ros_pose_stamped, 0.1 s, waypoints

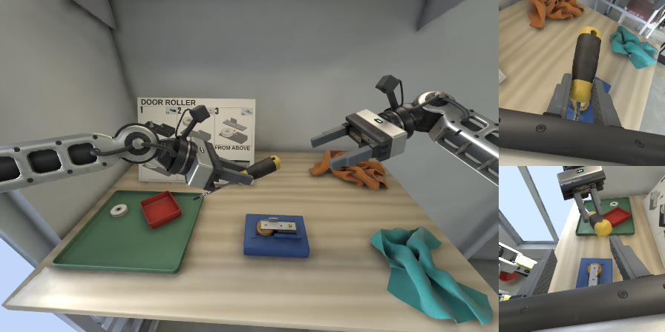R 446 -222 266, 0 94 -33, 100 2 4, 70. L 472 -59 209, 15 -85 -51, -98 -18 1, 26. Base. Head -9 34. Camera 127 -14 469, 81 -13 -57, -16 -99 0
right_pose: {position: {x: 0.4463, y: -0.2222, z: 0.2656}, orientation: {x: -0.563, y: -0.591, z: -0.417, w: 0.399}}
right_gripper: {position: 0.0700}
left_pose: {position: {x: 0.4723, y: -0.0589, z: 0.2087}, orientation: {x: 0.669, y: -0.555, z: 0.377, w: 0.319}}
left_gripper: {position: 0.0263}
base: {forward: 0.0000, left: 0.0000, turn_left: 0.000}
head: {pan: -0.164, tilt: 0.601}

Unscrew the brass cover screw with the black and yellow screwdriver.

right_pose: {position: {x: 0.4457, y: -0.2056, z: 0.2569}, orientation: {x: -0.563, y: -0.590, z: -0.416, w: 0.402}}
left_pose: {position: {x: 0.4510, y: -0.0639, z: 0.2149}, orientation: {x: 0.624, y: -0.594, z: 0.369, w: 0.350}}
left_gripper: {position: 0.0164}
head: {pan: -0.161, tilt: 0.601}
